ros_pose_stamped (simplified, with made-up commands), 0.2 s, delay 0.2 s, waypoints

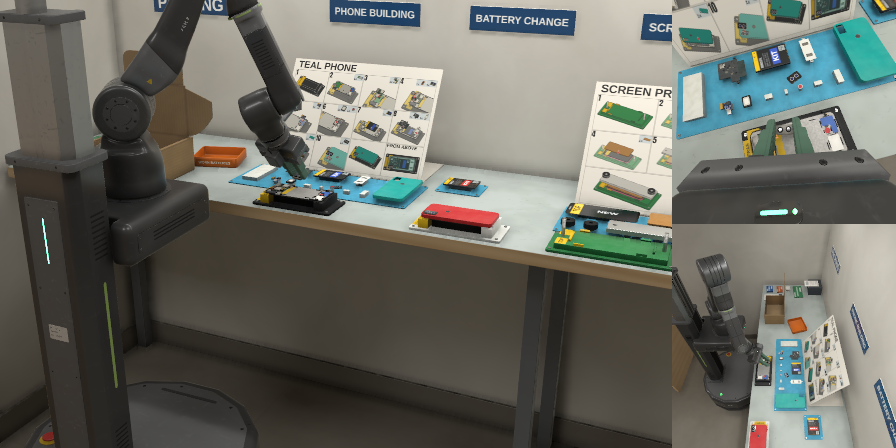R 339 -263 68, 61 -10 -79, -21 -98 -3, 23. Camera -1311 -1083 646, 85 37 -36, 40 -92 0
pose: {position: {x: 0.3391, y: -0.2634, z: 0.0677}, orientation: {x: 0.940, y: -0.102, z: 0.326, w: 0.020}}
gripper: {position: 0.0229}

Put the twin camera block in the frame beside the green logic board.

pose: {position: {x: 0.2989, y: -0.2234, z: 0.0633}, orientation: {x: 0.940, y: -0.027, z: 0.338, w: 0.024}}
gripper: {position: 0.0180}
